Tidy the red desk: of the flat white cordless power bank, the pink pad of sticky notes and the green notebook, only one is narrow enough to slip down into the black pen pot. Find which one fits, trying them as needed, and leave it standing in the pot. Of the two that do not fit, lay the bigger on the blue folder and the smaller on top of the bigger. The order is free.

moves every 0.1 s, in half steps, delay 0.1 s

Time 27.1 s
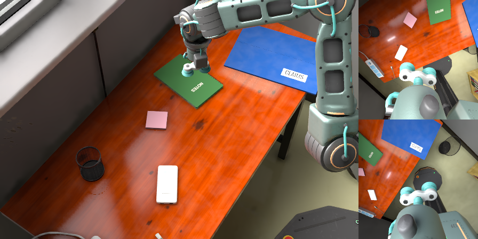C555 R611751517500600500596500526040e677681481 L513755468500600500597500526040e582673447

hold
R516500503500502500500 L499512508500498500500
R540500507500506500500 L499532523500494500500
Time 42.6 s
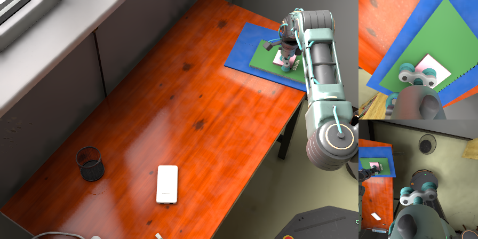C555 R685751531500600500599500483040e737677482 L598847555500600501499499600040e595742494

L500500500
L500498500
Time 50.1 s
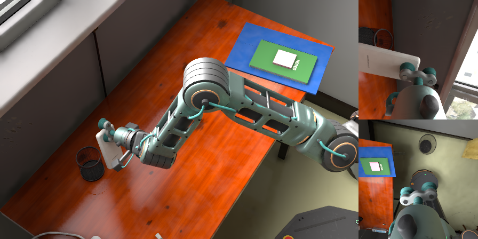C555 R685751531500600500599500483040e737677482 L446793445420530552483406529000e516706414

L440488497532482523500
L441496495531484523500
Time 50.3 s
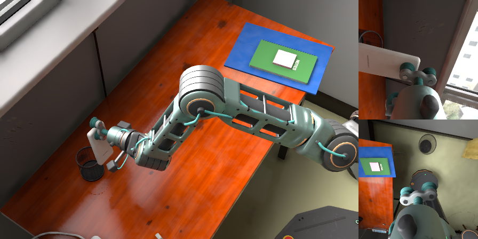C555 R685751531500600500599500483040e737677482 L440791445415519549488402518000e514710412

L451502497525486519500
L465504499520490517500
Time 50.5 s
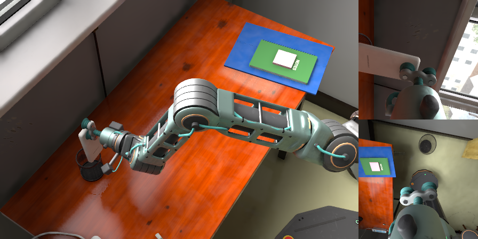C555 R685751531500600500599500483040e737677482 L434791444411510545493401508000e511715408

L479502500513494513500
L491500501
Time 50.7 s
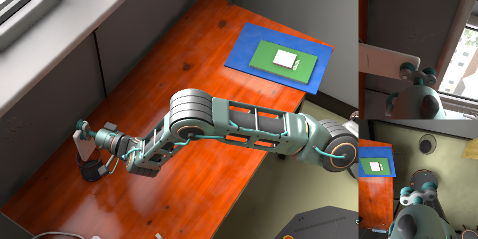C555 R685751531500600500599500483040e737677482 L430792444409504542497400503000e509720405

L497496501504498508500
L499498502504500508500
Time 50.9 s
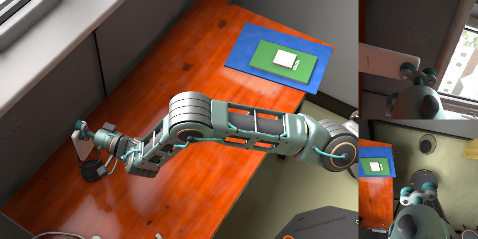C555 R685751531500600500599500483040e737677482 L430792444409503542497400502000e509722404

L499500502504500508500
L497500501504500508500
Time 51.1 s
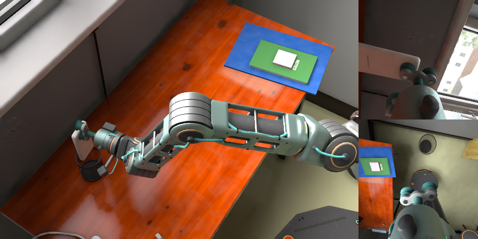C555 R685751531500600500599500483040e737677482 L430792444409502542498400501000e508722404

hold
hold
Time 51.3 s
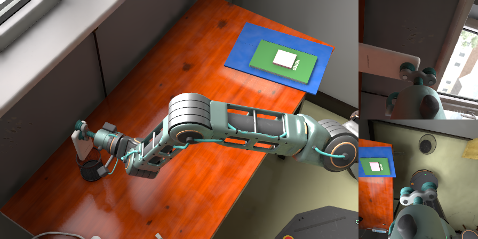C555 R685751531500600500599500483040e737677482 L430792444409501541499400501000e508723404

L499498502502500507500
hold
L502502501
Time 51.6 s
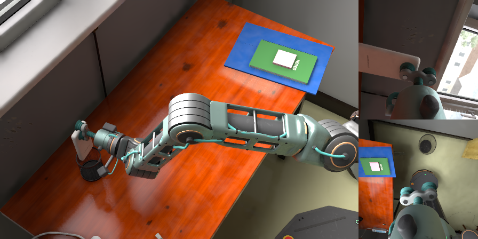C555 R685751531500600500599500483040e737677482 L430792444409501541499400501000e508723404

L505508497504500508500
L506516496
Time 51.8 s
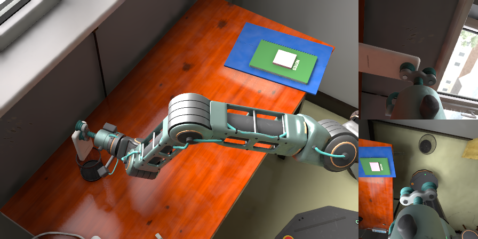C555 R685751531500600500599500483040e737677482 L430792443409501541499400501000e508723404

L501522496
L498532499502502507500
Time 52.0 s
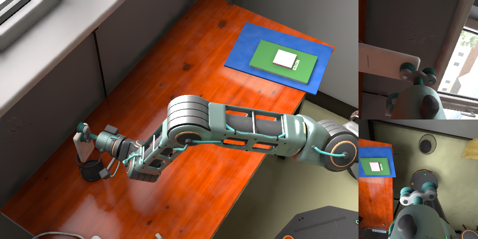C555 R685751531500600500599500483040e737677482 L431795443409500541500400500000e507725404

L497544501
L499552502
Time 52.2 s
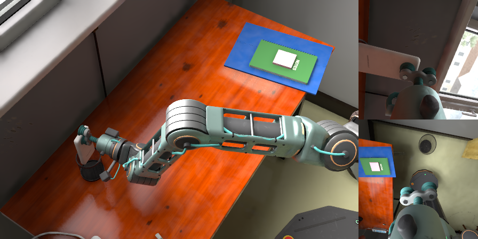C555 R685751531500600500599500483040e737677482 L431798443409500542501400501000e506729404

L499558502
L500558500
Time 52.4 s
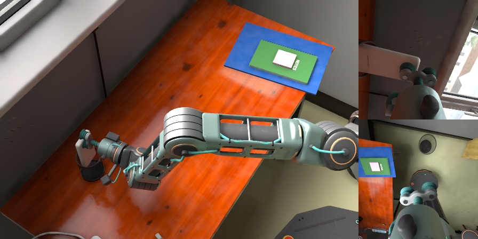C555 R685751531500600500599500483040e737677482 L431804443409500542501400501000e505735403

L498552499
L498542499e497552476
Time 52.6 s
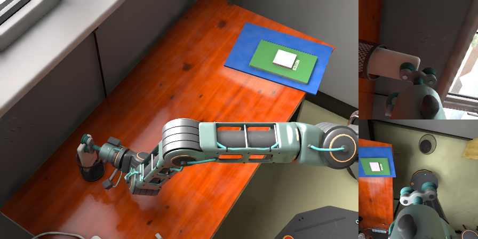C555 R685751531500600500599500483040e737677482 L431811443409499541501400501000e504742401

Re500502500 L501534498
L500526500e498528499
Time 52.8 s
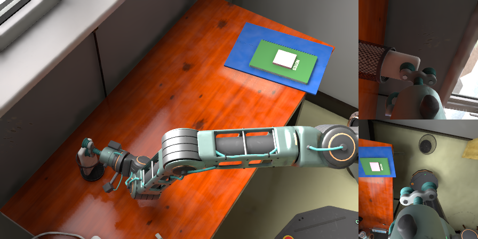C555 R685751531500600500599500483040e737678481 L431816443409500542500400501000e504748398

Re500492506 L499514496e499512510
L500510500e499506515
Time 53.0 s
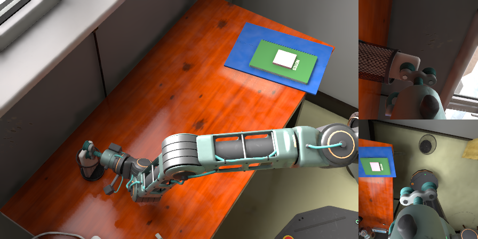C555 R685751531500600500599500483040e737678481 L431819443409500542500400501000e504752397

Re504490508 Le499500510
Le499498508
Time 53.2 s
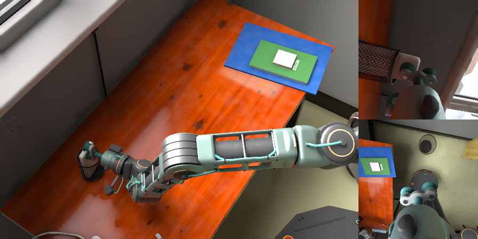C555 R685751531500600500599500483040e737678481 L431819443409500542500400501000e504753398

Le499494510
Le498494512
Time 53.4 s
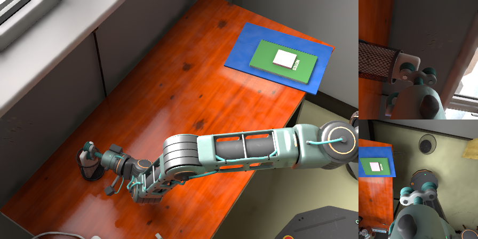C555 R685751531500600500599500483040e737678482 L431819443409500542500400501000e504753398

Le500494513
Le498494512
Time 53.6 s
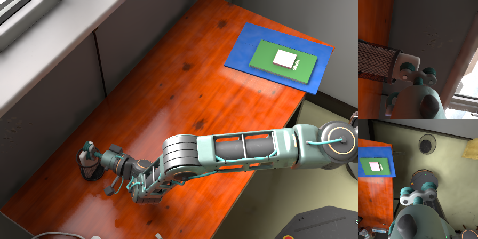C555 R685751531500600500599500483040e737678482 L431819443409500542500400501000e504753398

L498500499500500500530e496494511
hold
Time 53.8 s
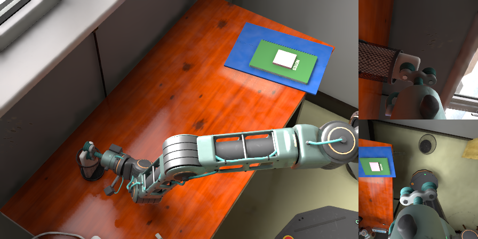C555 R685751531500600500599500483040e737678482 L431819443409500542500400501000e504753398

hold
hold
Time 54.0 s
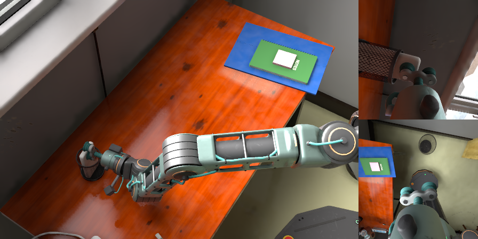C555 R685751531500600500599500483040e737677482 L431819443409502542499400501040e504752397

hold
hold
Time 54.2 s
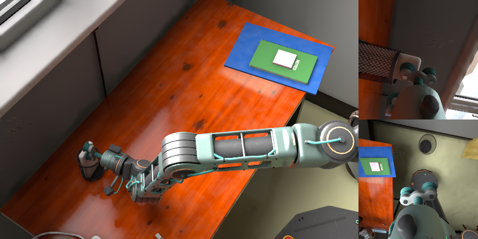C555 R684751531500600500599500483040e737678482 L430819443409501542500400501040e504752399

L509496497
L520498492
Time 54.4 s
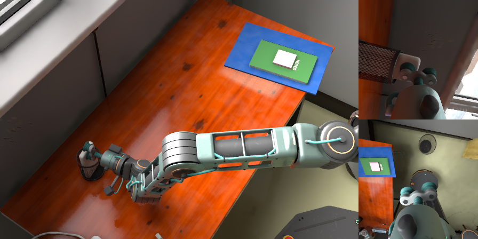C555 R685751531500600500599500483040e737678482 L431819443409500542500400501040e504752399

L533494483
L550486476
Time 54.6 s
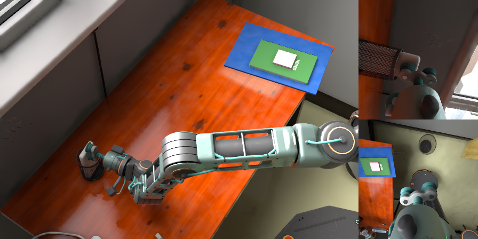C555 R685751531500600500599500483040e737677482 L433819442409500542500400501040e504752398

L557474474
L552462477
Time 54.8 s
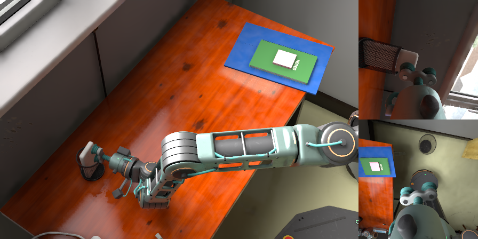C555 R684751531500600500599500483040e737677482 L439817439409500542500400501040e504750397

L539460483499500502500e501470517
L525464489e502476501
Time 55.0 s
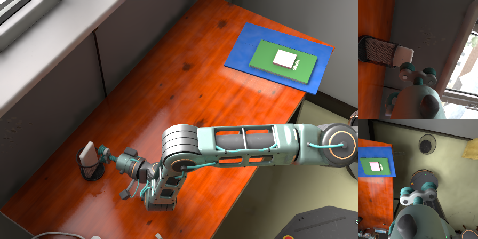C555 R685751531500600500599500483040e737677482 L444813437409501542500400501040e504747400

L513476494e502484494
L503488497e501494496
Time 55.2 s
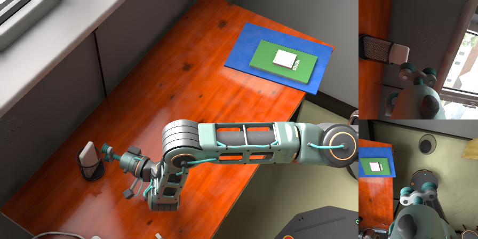C555 R685751531500600500599500483040e737677482 L446810436409500542500400501040e504744400

Le500498494
L500498500
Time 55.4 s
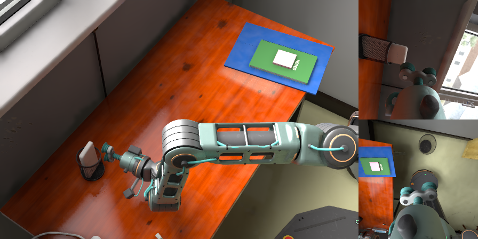C555 R685751531500600500599500483040e737678482 L446809436409500542500400501040e504743400

hold
hold
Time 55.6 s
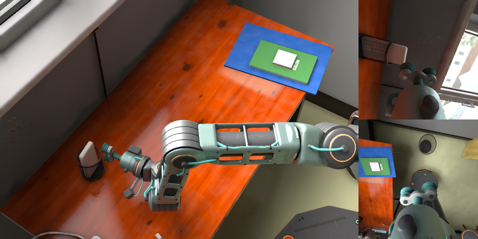C555 R685751531500600500599500483040e737677482 L446809436409500542500400501040e504743399

L500500500
hold
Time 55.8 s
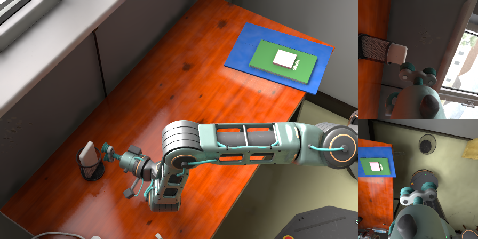C555 R685751531500600500599500483040e737678482 L447809436409500542500400501040e504743399

hold
hold
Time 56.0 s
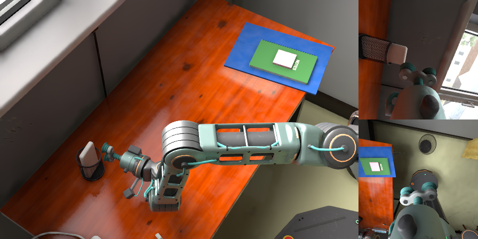C555 R685751531500600500599500483040e737678482 L446809436409500542500400501040e504743399

hold
hold
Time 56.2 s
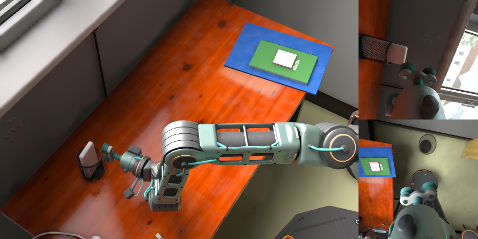C555 R685751531500600500599500483040e737678482 L446809436409500542500400501040e504743399

hold
hold
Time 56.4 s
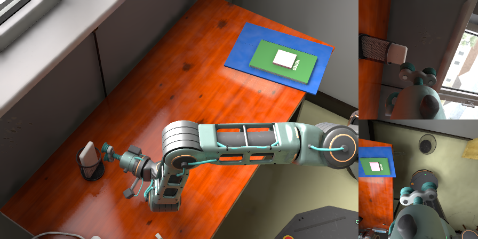C555 R685751531500600500599500483040e737678482 L446809436409500542500400501040e504743399

done
